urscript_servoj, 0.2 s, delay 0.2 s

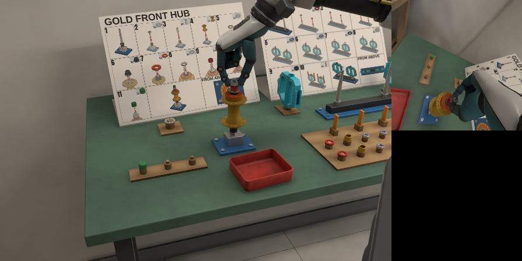R joints 4 59 106 67 -66 -10, 456 -430 164, 0 -1 -100, 92 39 -1, 3, tips 15 34 124, 16 61 125, 7 44 64, -10 41 57, -21 40 52. Torso joints 457. Base. Camera 164 245 458, 44 -75 -50, -87 -49 -4
servoj([0.0781, 1.0343, 1.8511, 1.1626, -1.1554, -0.1709])
rq_move(247)
set_thumb([0.015, 0.034, 0.124])
set_index([0.016, 0.061, 0.125])
set_middle([0.007, 0.044, 0.064])
set_ring([-0.010, 0.041, 0.057])
set_little([-0.021, 0.040, 0.052])
set_torso([0.457])
set_base([0.000, 0.000, 0.0000])

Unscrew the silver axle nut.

servoj([0.4264, 0.8654, 1.4965, 1.4249, -1.6458, -1.0352])
rq_move(255)
set_thumb([0.016, 0.048, 0.119])
set_index([0.019, 0.044, 0.119])
set_middle([0.007, 0.045, 0.063])
set_ring([-0.011, 0.042, 0.056])
set_little([-0.021, 0.041, 0.051])
set_base([0.000, 0.000, -0.0003])
